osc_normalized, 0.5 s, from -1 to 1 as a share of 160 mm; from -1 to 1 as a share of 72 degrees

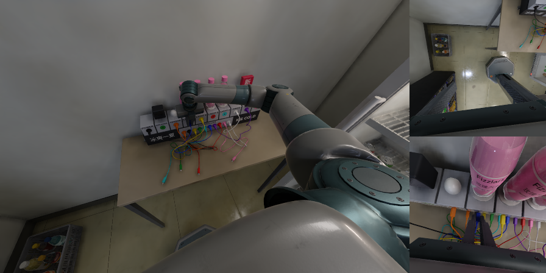R 661 -209 138, 31 -5 -95, -15 -99 0, 12. L 404 477 505, -12 -4 -99, 3 -100 3, 128. Base. Head -27 50. Camera 122 -33 684, 58 -29 -76, -45 -89 0

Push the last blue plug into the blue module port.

[0.043, -0.005, -0.004, 0.003, -0.001, -0.006, 1.00, -0.002, 0.001, 0.000, 0.000, 0.000, 0.000, -1.00, -0.002, 0.000, -0.001, 0.000, 0.000]
